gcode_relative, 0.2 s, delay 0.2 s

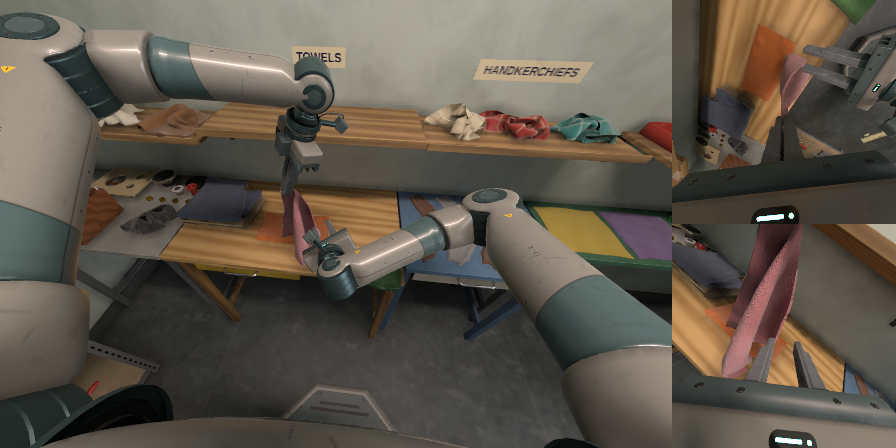R 588 96 959, 87 26 -42, 42 -84 35, 35. L 579 182 1116, 5 35 -94, -80 -55 -25, 3. Base. Camera 135 9 1486, 67 7 -74, 10 -100 0

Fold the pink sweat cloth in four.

T1 G91 G1 X-13.1 Y-5.7 Z6.5
T2 G91 G1 X0.0 Y0.0 Z0.0 A0.0 B0.0 C0.0 S0.0
